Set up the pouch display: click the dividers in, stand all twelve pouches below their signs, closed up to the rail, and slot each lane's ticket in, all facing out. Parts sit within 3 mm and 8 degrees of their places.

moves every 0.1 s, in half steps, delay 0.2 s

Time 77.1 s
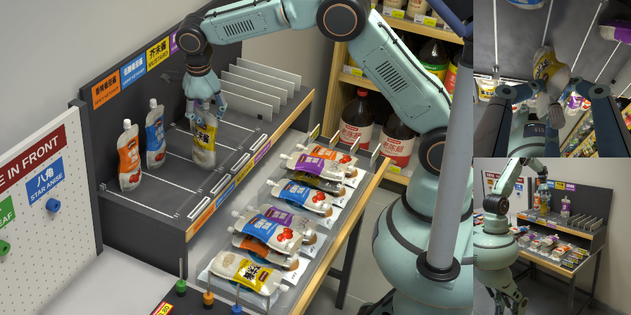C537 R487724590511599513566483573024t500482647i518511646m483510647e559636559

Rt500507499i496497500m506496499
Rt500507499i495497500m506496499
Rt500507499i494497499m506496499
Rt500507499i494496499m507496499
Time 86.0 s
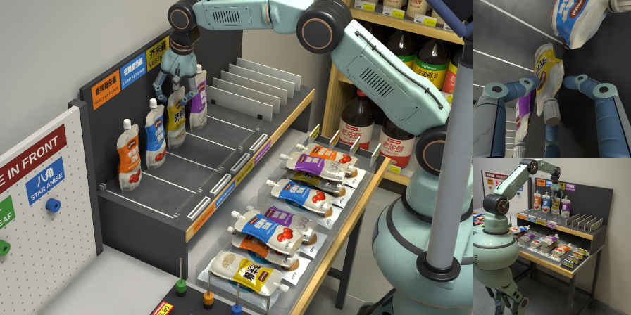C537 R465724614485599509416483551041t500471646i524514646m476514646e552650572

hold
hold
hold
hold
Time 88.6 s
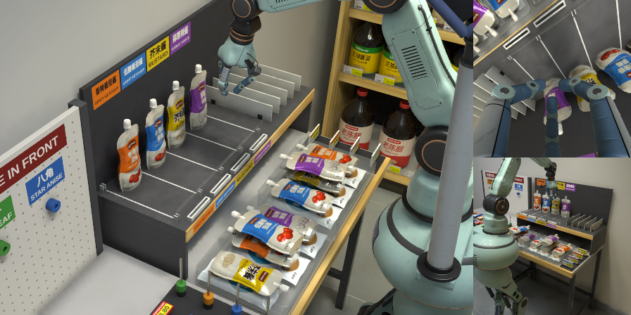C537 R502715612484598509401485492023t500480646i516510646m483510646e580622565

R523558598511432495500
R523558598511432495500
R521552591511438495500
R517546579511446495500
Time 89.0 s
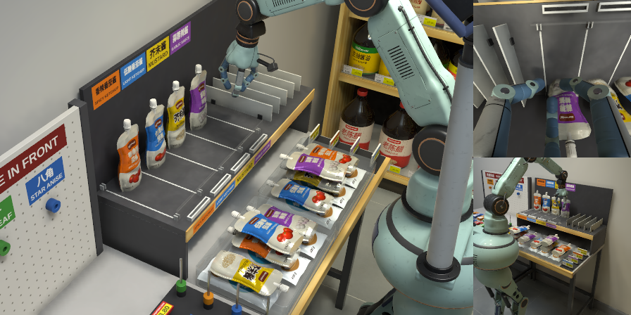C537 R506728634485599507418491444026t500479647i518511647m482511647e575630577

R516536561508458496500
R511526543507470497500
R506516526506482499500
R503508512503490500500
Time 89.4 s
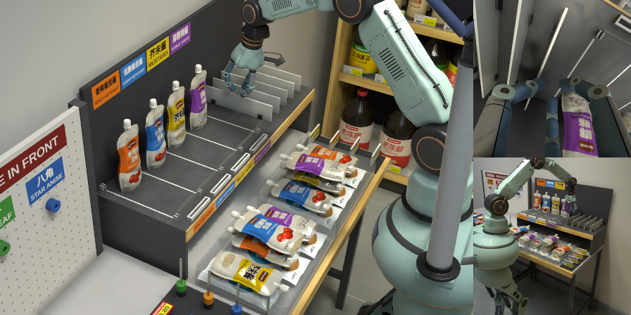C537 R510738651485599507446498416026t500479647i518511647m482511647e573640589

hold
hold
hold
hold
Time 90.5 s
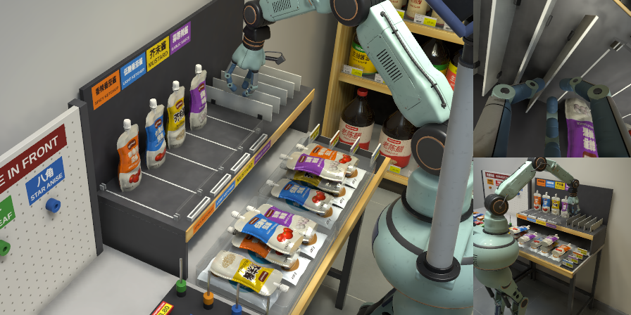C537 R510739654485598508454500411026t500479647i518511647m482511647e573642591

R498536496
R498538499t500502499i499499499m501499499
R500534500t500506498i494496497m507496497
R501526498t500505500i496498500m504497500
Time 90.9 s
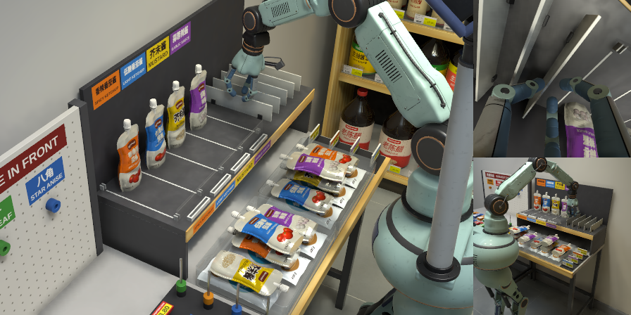C537 R510744654485598508454500411026t500479647i518511647m482511647e572644592

R502514501t500504501
R502504504t500503501i499499502m502499502
Rt500505500i497498501m504498500
R502500504t500506500i496497500m505498500
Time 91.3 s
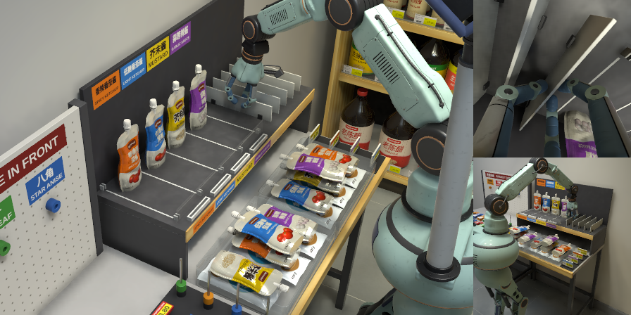C537 R510750654485598508454500411016t500484647i514508646m486508646e570646593

Rt500505500i495497500m505497500
R502500501t500500499i495497500m505497500
R502500501i495497499m500499499
Rt500500499i494496499
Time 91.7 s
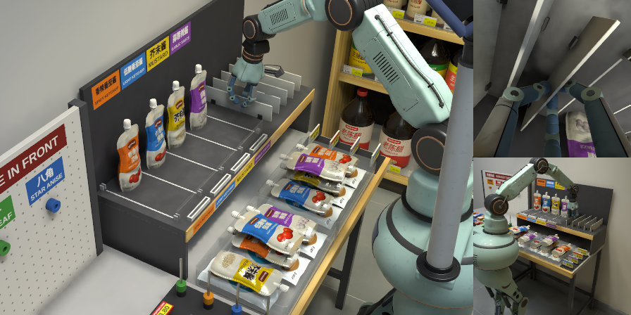C537 R511750655485598508454500411008t500489647i511507647m489507647e571646594

Rt500508497i492495495m509494495
Rt500520489i477486482m525486483
R500496500t500530480i467480467m535480469
R498474499t500532476i466479463m535479465
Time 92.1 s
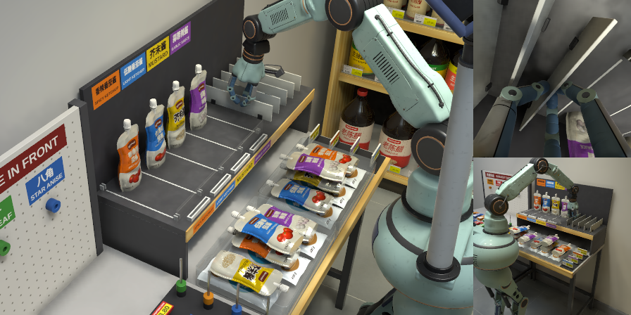C537 R511750655485598508454500411004t500488647i507505647m491505646e571646594

R501452496503500500500t500531477m534479465
R506438482504500498500
R511436461504498498500t500530478i466479464
R519456425502496497500
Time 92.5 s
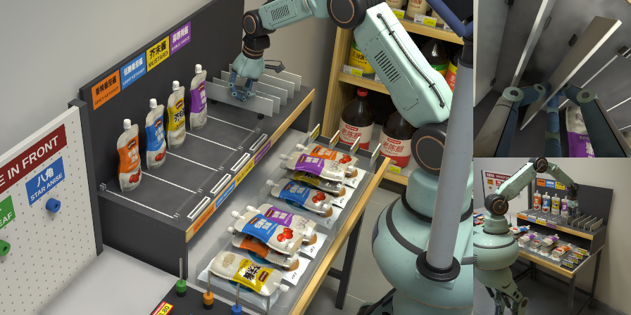C537 R511745655485598509454501411000t500491646i505504645m495504645e572643592

R530484393501496498500
R533498379500496500500
R529498378498494499500
R511500379498494499500
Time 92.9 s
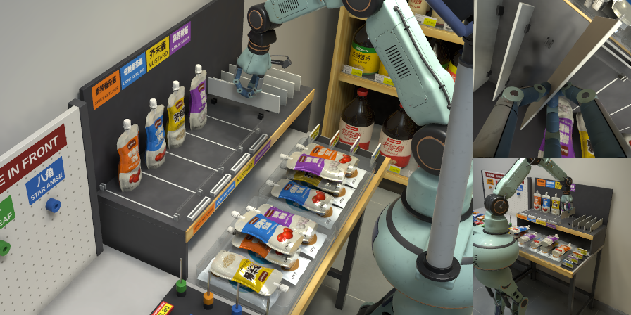C537 R515736640486598511456504410000t500491646i505504645m495504645e577631580

R489500379498494499500
R465500381
R448500384498496499500
R440500388497494500500
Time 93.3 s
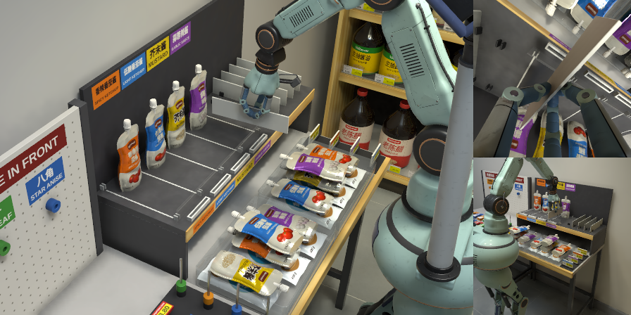C537 R518736613485598511459504409000t500491646i505504645m495504645e583621566

R439500390499494502500
R439500390500494500500
R439500390498494499500
R438500388497496500500
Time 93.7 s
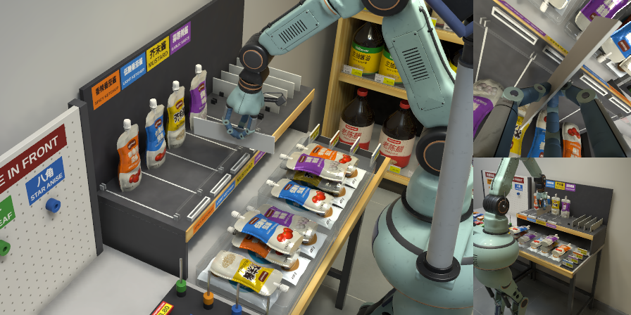C537 R507736588485598510463504407000t500491646i505504645m495504645e579620557

R439502390499496502500
R439500387499494502500
R439500390499494502500
R441500401499494502500
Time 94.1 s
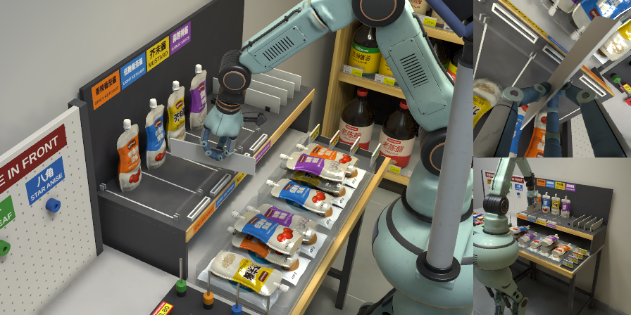C537 R496736567485598510465504406000t500491646i505504645m495504645e572623549

R442500413
R438502453
R433504491498498499500
R431504514
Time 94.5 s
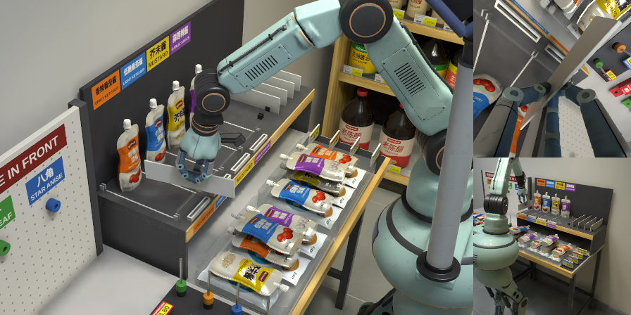C537 R481736542485598509469504405000t500491646i505504645m495504645e564628541

R429502523499500502500
R431502524
R434502524
R443502521
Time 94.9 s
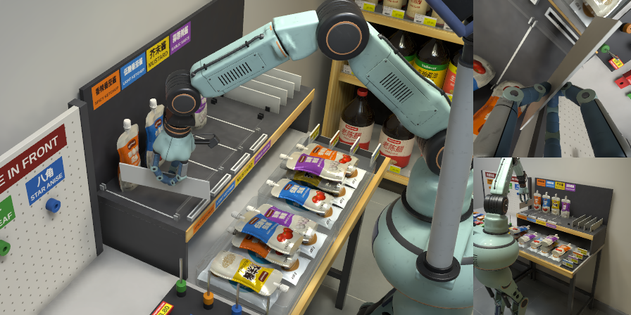C537 R466736542485599508470503405000t500491646i505504645m495504645e554638541

R459502515
R477502508
R493500503
hold
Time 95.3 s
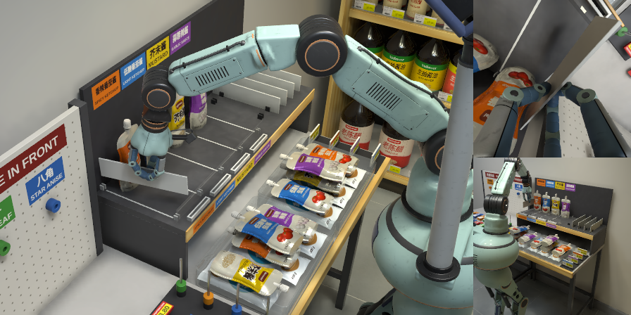C537 R454737546485599508470503405000t500491646i505504645m495504645e546648542

hold
hold
hold
R500500500
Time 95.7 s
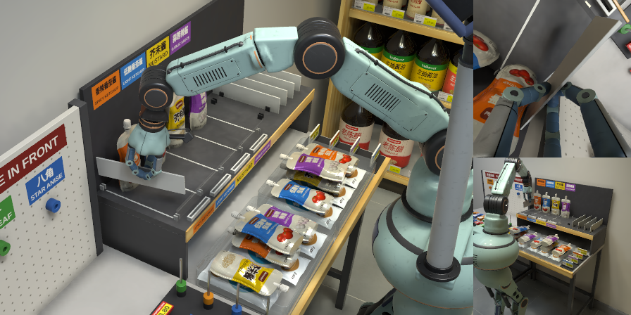C537 R453737547485598508470503405000t500491646i505504645m495504645e545649542

R499504502499498504500
R499508502497498508500
R499504502
R496502502
R493500503
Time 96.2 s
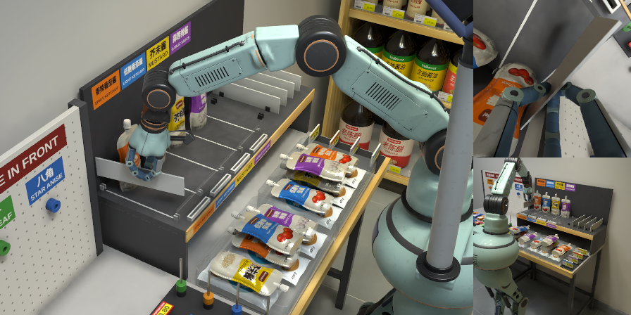C537 R453738547481598507471501404000t500491646i505504645m495504645e546648543

R500500500
hold
hold
hold
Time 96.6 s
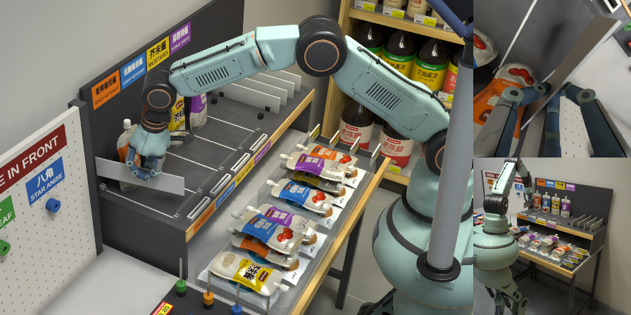C537 R453738547481598507471501404000t500491646i505504645m495504645e546648543

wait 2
R501506498
R504512498
R504522498
R501528498
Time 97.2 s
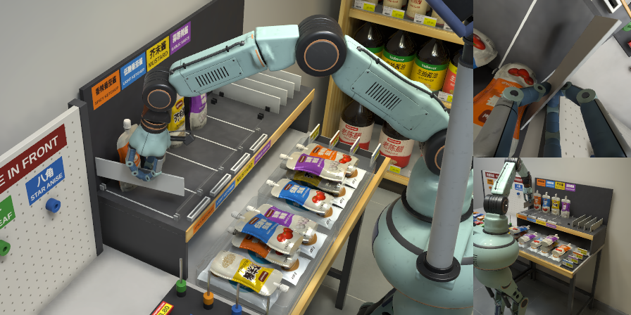C537 R453738547481598507471501404000t500491646i505504645m495504645e546648543

R498528496500506500500
R497522493500512500500
R497514490500518500500
R495508489500520500500
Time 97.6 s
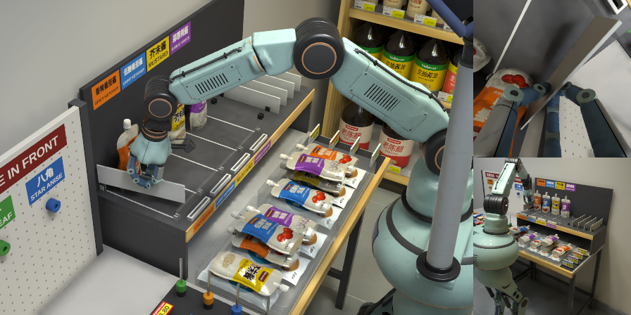C537 R453744546481598507469501405000t500491646i505504645m495504645e545649542

R494502491500516500500
R495500494500512500500
hold
hold
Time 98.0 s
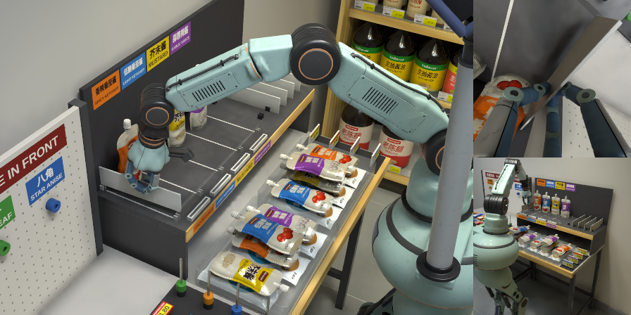C537 R452746544483598509457501410000t500491646i505504645m495504645e543652541

hold
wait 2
R502500501
hold
hold
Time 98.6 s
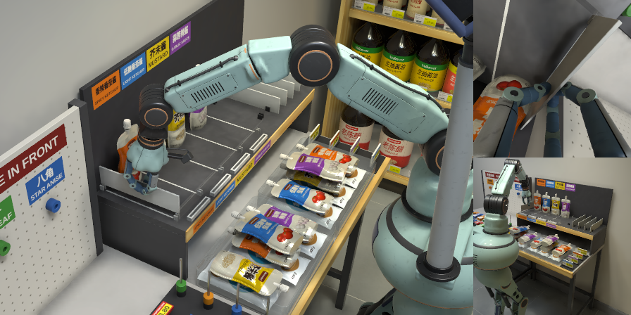C537 R452746544483598510455501411000t500491646i505504645m495504645e543652541

hold
R500500497500502500500
R498504496
R500510497
R500516500
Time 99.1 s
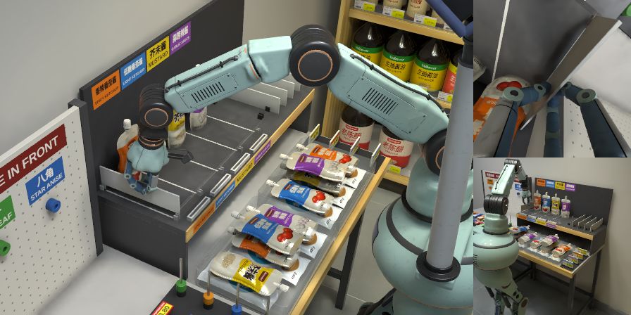C537 R452746544483598510454501411000t500491646i505504645m495504645e543652541

R500522500
R503526500
R503532500
R502538501i467479465m534479465
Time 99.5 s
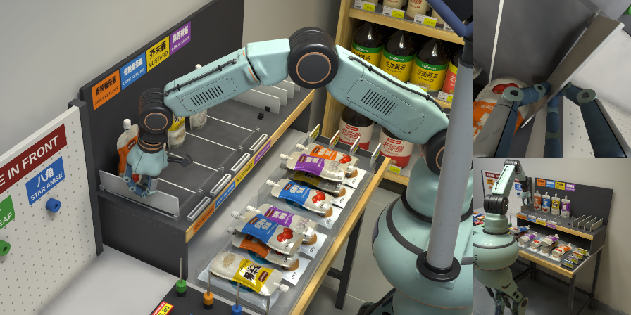C537 R452748544482598510454501411000t500491645i505504645m495504645e542653540

R502538501
R502536501
R502528501
R503518500
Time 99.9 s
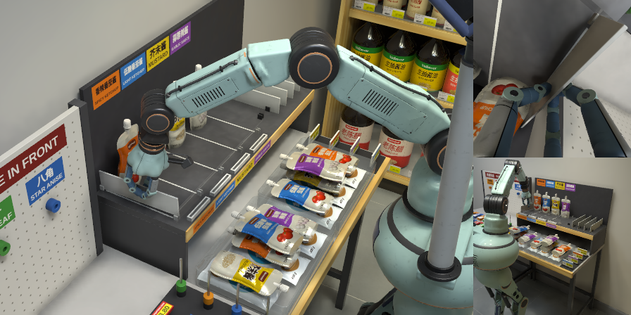C537 R452749544481598510454500411000t500491645i504505645m495505645e542654540

R503516500
R502512501
hold
hold
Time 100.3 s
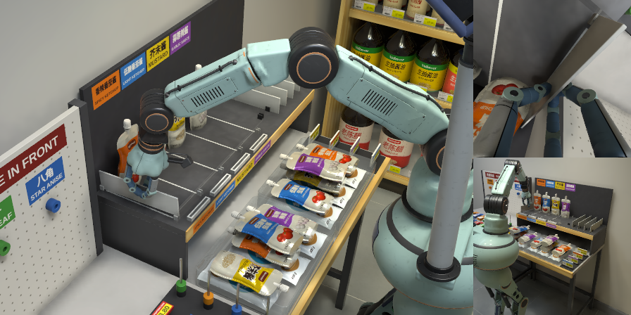C537 R452749544482598510454500411000t500491645i504505645m495505645e542653540

R503502500
R503490500
R503478500
R502466501
R500468500
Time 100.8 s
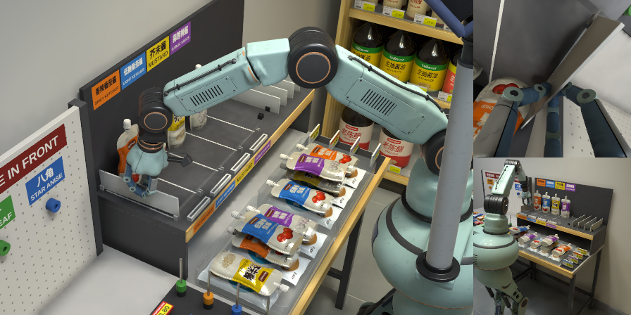C537 R452748544483598510454501411000t500491645i505505645m495505645e543653540

R500476500
R498486499
hold
hold
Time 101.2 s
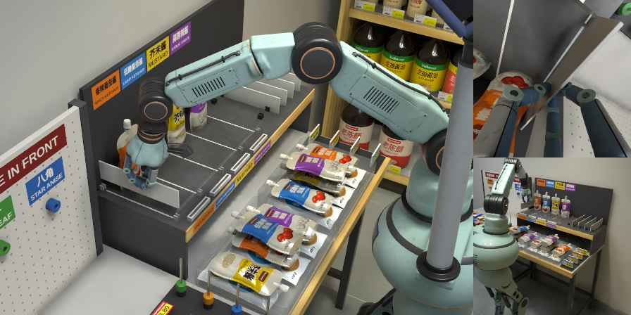C537 R452741544483598510454501411000t500491645i505505645m495504645e544651540

hold
hold
R504496505499494502500
R507490507499488502500
R507486510500484503500
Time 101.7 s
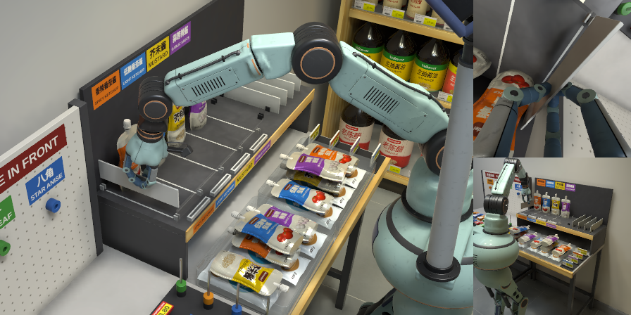C537 R452741544483598510454501411000t500491645i505505645m495504645e544651540

R507486510500480503500
R506488509499482502500
R504492508499488502500
hold
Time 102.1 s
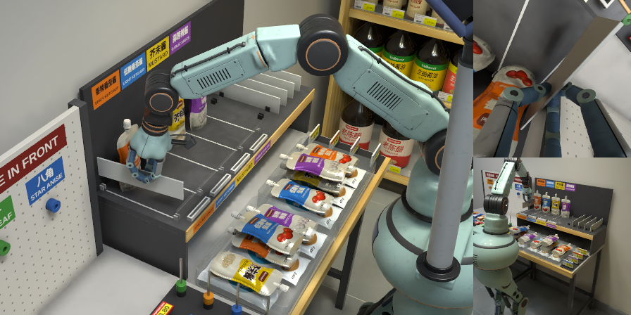C537 R454738546480598507466500406000t500491645i505505645m495504645e547647542

R502498501
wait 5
R500502500
R497504500498498499500
R494504501
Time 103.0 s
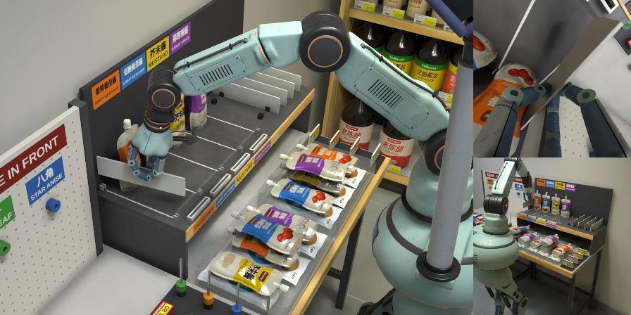C537 R454737547479598506470499405000t500491645i505505645m495504645e548645543

R493502503
R495498504
R496498502
R500500500
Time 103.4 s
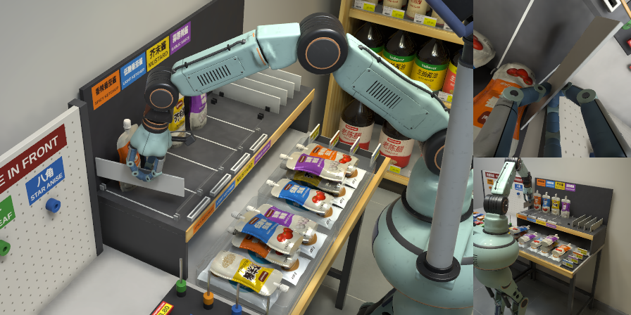C537 R453738547480598505471499404000t500491645i505505645m495504645e547647543

hold
hold
hold
hold
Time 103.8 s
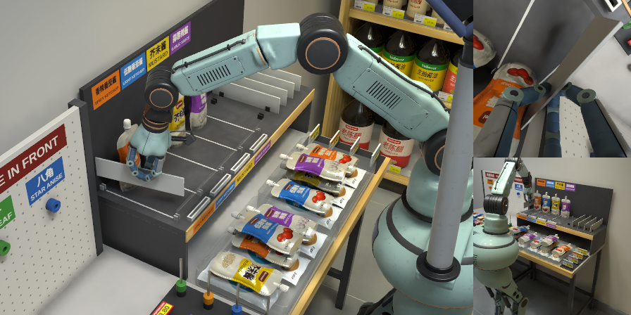C537 R453738547480598505471499404000t500491645i505504645m495505645e547647543

hold
R503504500
R504512498
R504522498
R501528498500502500500
R498528496500506500500
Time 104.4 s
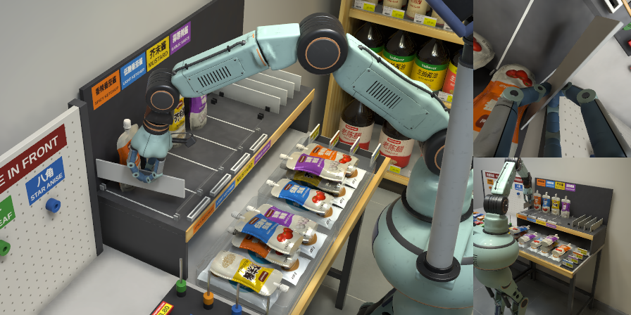C537 R454740547479598505471499404000t500491645i505504645m495504645e547647543

R497524493500512500500
R497514490500518500500
R495506489500520500500
R494504491500516500500
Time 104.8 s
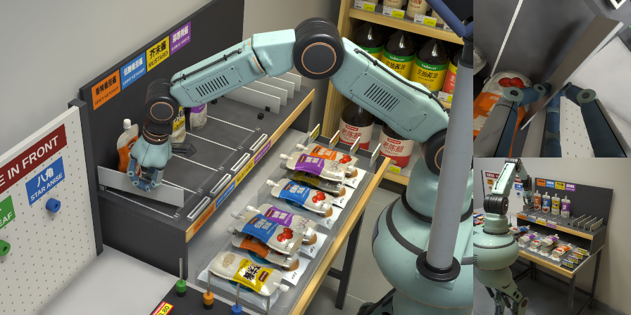C537 R453745546480598506465499406000t500491645i505504645m495504645e545649543

R495502494500512500500
hold
hold
hold
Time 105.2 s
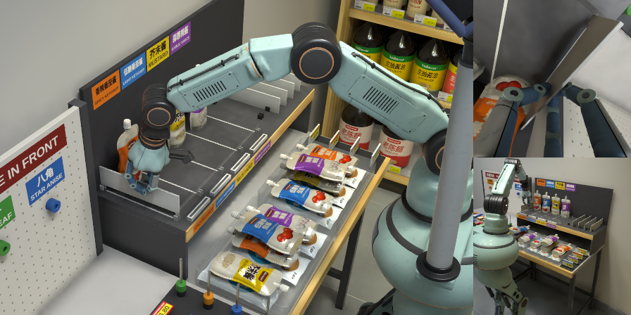C537 R452746544481598508455499411000t500491645i505504645m495504645e544651541

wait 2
R500502497
R500508497
R500514500
R500522500
R500526500
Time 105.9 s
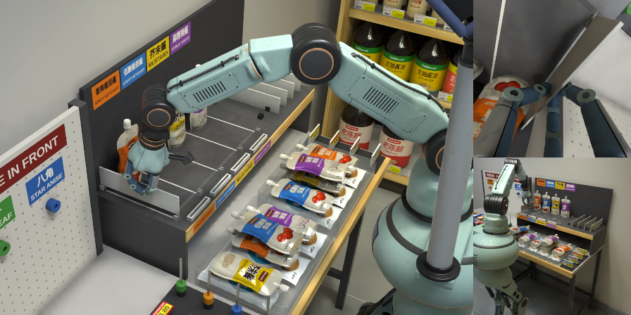C537 R452747544481598508454499411000t500491645i505504645m495504645e544651541

R502526501
R502522501
R502522501
R502520501
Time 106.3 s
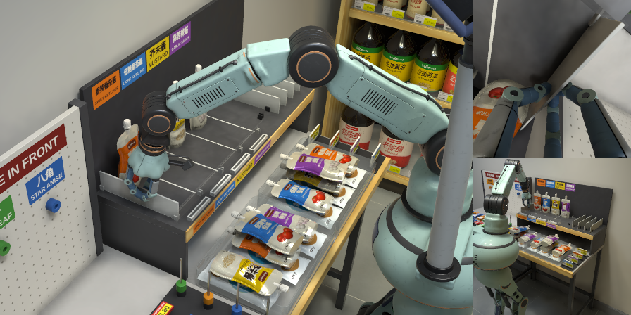C537 R452750544480598508455498411000t500491645i505505645m495505645e543653541

R502512501
R502504501
R502500501
R502498501
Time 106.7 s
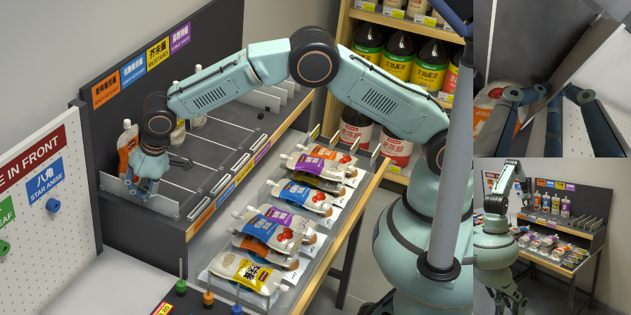C537 R452751544480598508455498411000t500491645i505505645m495505645e543653541

hold
R502498501
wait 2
Rt500516491i481488485m520488485
Rt500501500i499500500m501500500
Rt500498500i502501500m498501500
Rt500496500i503501500m497501500
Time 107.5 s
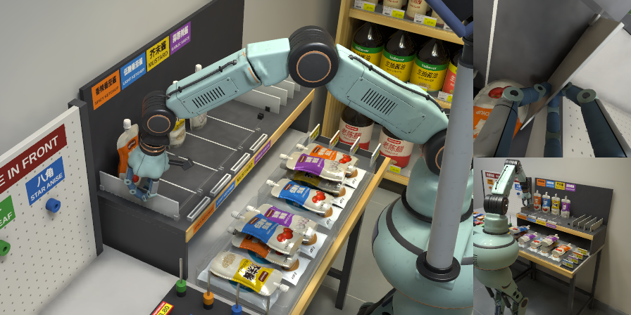C537 R452750544481598508454499411000t500491645i505505646m495505645e543653541

Rt500497499i502500499m498500499
hold
Rt500501500
Rm499499500
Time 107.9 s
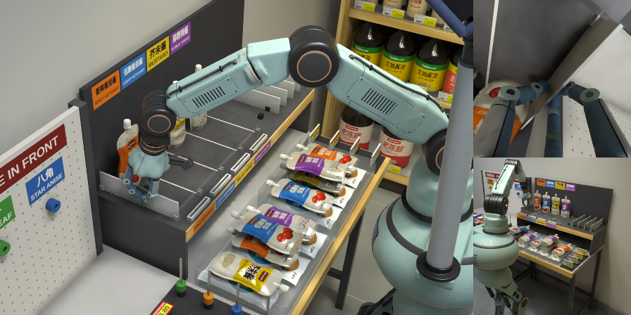C537 R452750544481598508455499411007t500487645i508508646m493507645e543653541

hold
Rm499499500
hold
Ri501498500
Rm499498500
R500488500t500493500i510503500m490503500
R504464498t500492501i512503500m487503501
R508436503t500493501i513504500m488504501
R512416514i505502501m496502501
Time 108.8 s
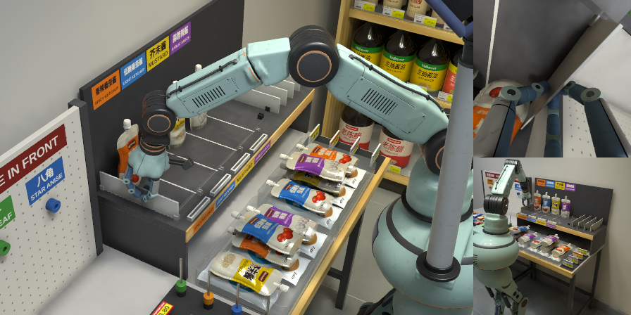C537 R452749544481598508455499411010t500487645i510508646m490507645e543652541

R524424542t500498500i500501501
R543454580500502497500t500499500m502500500
R556480607
R560494612
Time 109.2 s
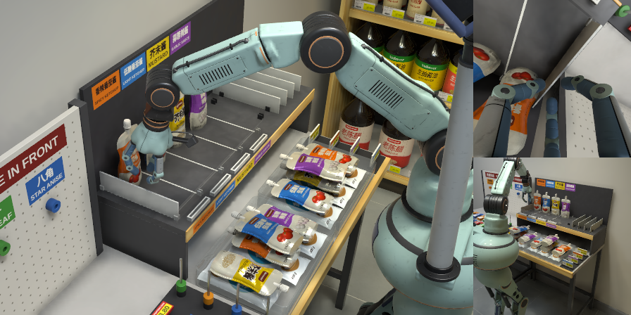C537 R455734548480598508455499411028t500480646i520511646m480511646e549644543

R560498612
R561500613
R560500612
R562500616501500498500
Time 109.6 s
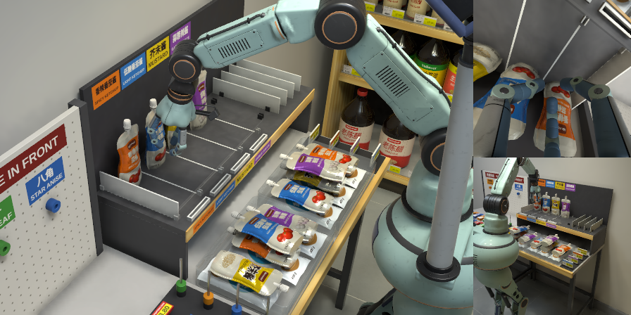C537 R468731572481598508454499411026t500479646i519511647m482511646e557636553

R561500613
R560500612
R560500612
R561500613
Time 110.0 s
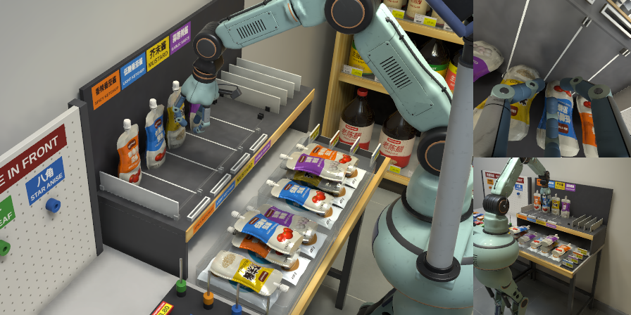C537 R480731596482598508454499411026t500479646i519511646m482511646e564632563

R561500613500502497500
R561500613
R560500612501500498500
R560500612
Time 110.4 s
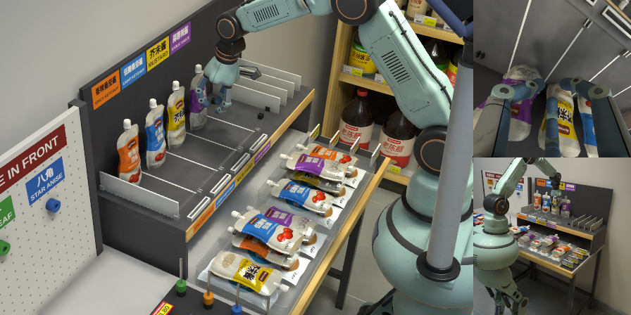C537 R493731621482598508454499411026t500479646i519511646m482511646e569633573

R562502612501500498500
R561502613
R556510604
R549522590
